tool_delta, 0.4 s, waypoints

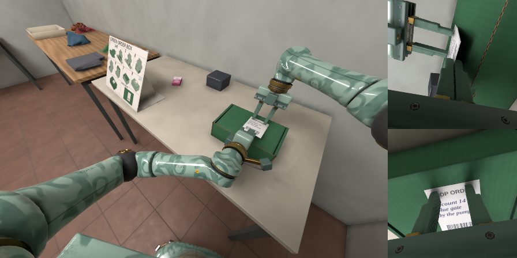R 271 364 383, -18 96 -20, 77 1 -63, 36. L 206 360 305, 63 20 75, -12 98 -17, 0. Base. Head 12 48. Camera 465, 0 74 67, 100 0 0

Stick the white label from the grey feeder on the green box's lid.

R501500507500500499500 L500500500500499500514 B500499500 E499500
